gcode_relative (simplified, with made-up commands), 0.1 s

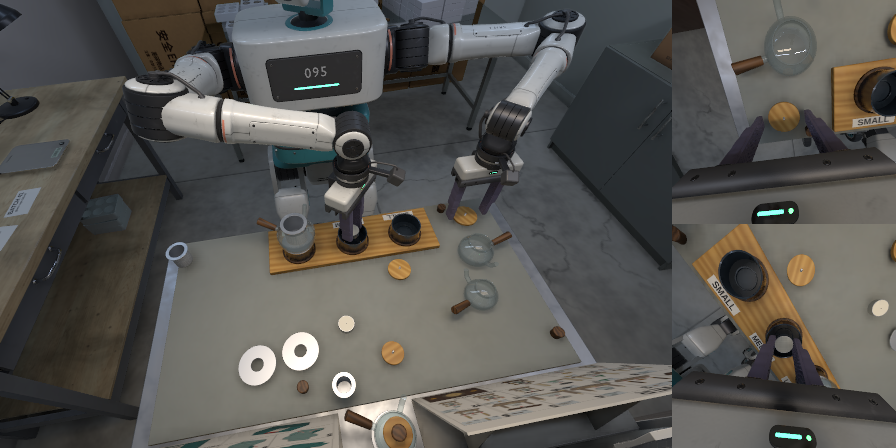R 395 38 73, 0 0 -100, 78 -62 0, 32. L 361 335 40, 0 0 -100, 3 -100 0, 76. Base. Camera 815 -30 648, -61 5 -79, 13 99 -4

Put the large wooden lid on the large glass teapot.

T1 G91 G1 X0.0 Y0.1 Z-7.6 A0.0 B0.0 C0.0 S29.7
T2 G91 G1 X0.0 Y0.1 Z-3.1
